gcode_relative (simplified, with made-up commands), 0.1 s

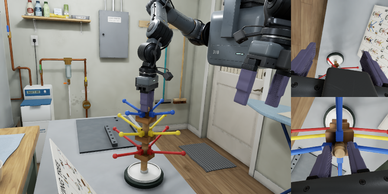R 542 -1 306, 0 0 -100, 85 52 0, 34. L 521 413 433, 12 -9 -99, 98 -15 13, 94. Base. Camera 996 673 550, -54 -81 -24, -84 54 4

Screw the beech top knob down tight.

T1 G91 G1 X0.0 Y0.0 Z0.0 A-0.1 B0.2 C8.8 S34.2
